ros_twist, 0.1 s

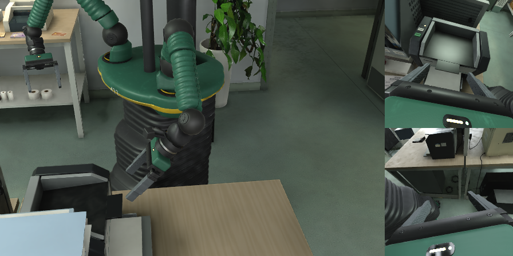R 375 -280 219, 25 70 -67, 95 -31 3, 110. L 494 523 262, 55 -38 -74, -57 -82 0, 110. Base. Camera 1030 1382 1086, -56 -63 -54, -75 67 1

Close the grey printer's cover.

right_twist: {linear: {x: 0.000, y: 0.000, z: 0.000}, angular: {x: 0.00, y: 0.00, z: 0.00}}
right_gripper: {position: 0.110}
left_twist: {linear: {x: -0.042, y: 0.032, z: 0.049}, angular: {x: 0.00, y: 0.00, z: 0.00}}
left_gripper: {position: 0.110}
cmd_vel: {linear: {x: 0.000, y: 0.000}, angular: {z: 0.00}}
